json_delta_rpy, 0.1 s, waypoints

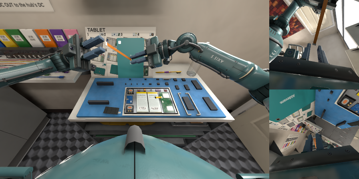R 495 6 187, 21 89 -41, -76 -11 -64, 12. L 398 107 285, -21 -89 40, 76 11 64, 24. Base. Head 0 46. Camera 110 0 387, 70 0 -72, 0 -100 0

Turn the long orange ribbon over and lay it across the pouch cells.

{"right": {"position": {"x": -1.0, "y": -2.5, "z": 0.0}, "rotation": {"roll": 0.0, "pitch": 0.0, "yaw": -0.1}, "grip": 0.07}, "left": {"position": {"x": 4.7, "y": 21.5, "z": -11.9}, "rotation": {"roll": 0.1, "pitch": -0.3, "yaw": -0.4}, "grip": 0.27}, "base": {"forward": -0.4, "left": -0.1, "turn_left": 0.0}, "head": {"pan": 0.5, "tilt": -0.4}}
